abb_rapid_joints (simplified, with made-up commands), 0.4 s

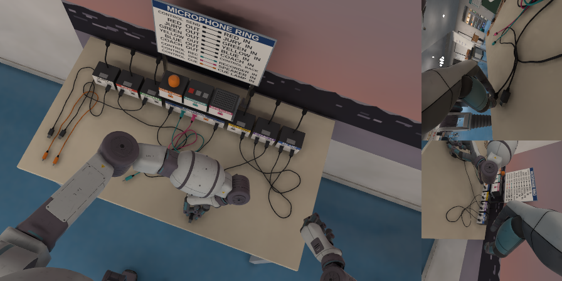R joints 43 112 -62 124 130 0 -99, 502 -561 274, 62 -35 -71, 49 87 0, 21, tips 21 29 153, 22 86 155, 9 54 93. L joints 82 -5 -109 74 -78 115 -6, 423 -135 28, -53 6 -85, 11 -98 -14, 1, tips 17 -41 153, 24 -71 155, 9 -54 80. Torso joints 545. Base. Camera 218 -181 1477, 34 5 -94, 34 -94 7
T_ROB_R: MoveAbsJ [42.9,111.9,-61.8,124.1,130.2,0.0,-98.8], v10, fine, tool0;
T_ROB_R: g_MoveTo 21.0;
T_ROB_R: Set_thumb [21.4,29.0,152.8];
T_ROB_R: Set_index [22.3,86.3,154.8];
T_ROB_R: Set_middle [9.0,54.4,92.9];
T_ROB_L: MoveAbsJ [81.8,-4.8,-108.9,73.7,-77.9,114.8,-6.4], v10, fine, tool0;
T_ROB_L: g_MoveTo 1.3;
T_ROB_L: Set_thumb [17.5,-40.8,153.2];
T_ROB_L: Set_index [24.4,-70.8,154.7];
T_ROB_L: Set_middle [9.0,-54.2,80.0];
Set_torso [544.9];
Set_base [0.0,0.0,0.0];

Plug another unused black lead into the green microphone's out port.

T_ROB_R: MoveAbsJ [42.7,111.8,-61.7,124.0,130.2,0.0,-98.8], v10, fine, tool0;
T_ROB_R: g_MoveTo 21.2;
T_ROB_R: Set_thumb [21.5,28.8,152.9];
T_ROB_R: Set_index [22.1,86.5,154.8];
T_ROB_R: Set_middle [9.0,54.4,93.0];
T_ROB_L: MoveAbsJ [82.9,-0.6,-106.8,74.8,-69.5,110.7,3.0], v60, fine, tool0;
T_ROB_L: g_MoveTo 0.0;
T_ROB_L: Set_thumb [22.8,-51.5,150.6];
T_ROB_L: Set_index [26.2,-61.8,152.2];
T_ROB_L: Set_middle [9.0,-56.2,78.0];
